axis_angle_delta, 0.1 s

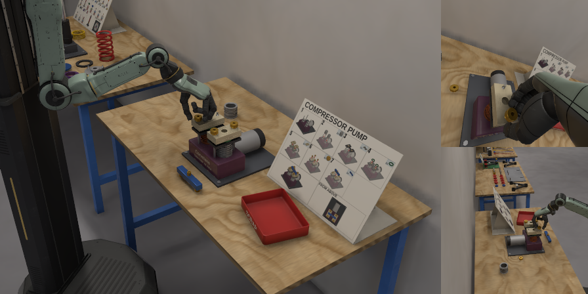R 434 211 191, -1 0 -100, 96 28 0, 34, tips 19 30 149, 31 83 150, 8 83 150, -14 49 80. Base. Camera 1029 -1315 1103, -27 80 -54, 95 31 -1

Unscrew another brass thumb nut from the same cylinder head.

position: 0.0 0.1 0.1; rotation: -0.03 -0.01 -1.00 14.5; gripper: 3.4; thumb: 0.0 0.0 0.0; index: 0.0 0.0 0.0; middle: 0.0 0.0 0.0; ring: 0.0 0.0 0.0
base: 0.0 0.0 0.0
